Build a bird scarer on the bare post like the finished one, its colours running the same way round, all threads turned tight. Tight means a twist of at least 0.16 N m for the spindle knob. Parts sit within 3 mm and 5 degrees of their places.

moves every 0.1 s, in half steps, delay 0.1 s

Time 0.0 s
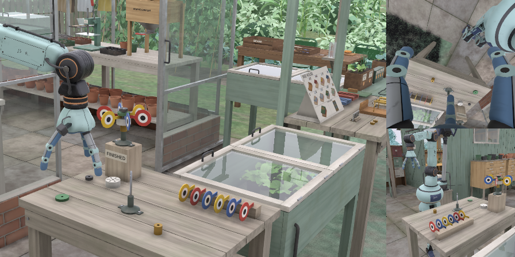C517 R433628576501600500421500562142t500418647i571541647m429541647e348554594

hold
B503498500
B511493500
B521486500
B531479500
B540473500
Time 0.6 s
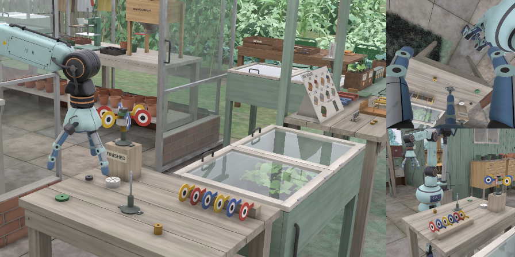C517 R439627578501600500421500562142t500418647i571541647m429541647e353554596

B546470500
B550468500
B552466500
B551466500
B547469500
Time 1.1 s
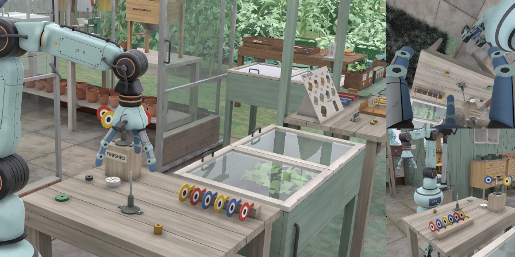C517 R469628588501600500421500562142t500418647i571541647m429541647e381554605

B540473500
B533478500
B523485500
B513492500
hold
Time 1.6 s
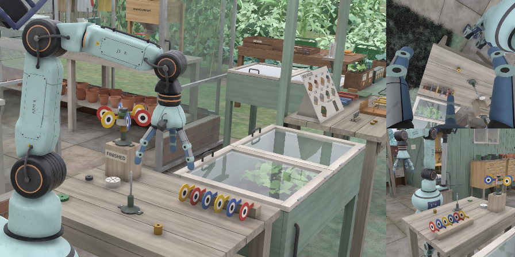C517 R491628595500600500421500562142t500418647i571541647m429541647e405554613

hold
hold
hold
hold
hold
